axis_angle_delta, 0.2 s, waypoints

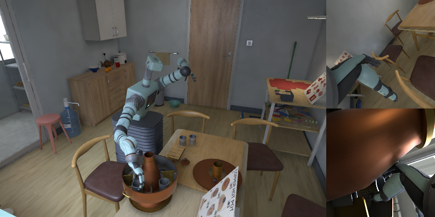R 458 -817 903, 3 -33 -94, 86 -48 19, 47, tips 12 9 105, 18 67 105, 4 68 105. L 350 445 1069, 0 1 -100, -100 9 0, 81, tips 13 10 103, 18 -89 104, 3 -90 105. Base. Camera 876 -1447 1658, -36 83 -42, 92 39 -1

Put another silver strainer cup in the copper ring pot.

right position: 0.0 0.0 -0.7; gripper: 3.2; thumb: 0.1 1.5 -0.2; index: -0.1 -0.9 -0.1; middle: 0.0 -0.5 -0.1
left position: 0.0 0.0 0.0
base: 0.0 0.0 0.0
